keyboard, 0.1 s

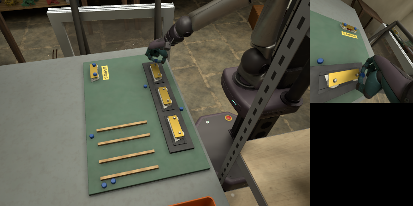R 11 680 855, -1 100 0, -89 -1 46, 3, tips 18 33 106, 18 60 108, 7 43 68, -10 41 60, -21 40 54. Base. Camera 737, 1 75 66, 100 -1 0

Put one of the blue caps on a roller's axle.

> a1 f2 s1 x3
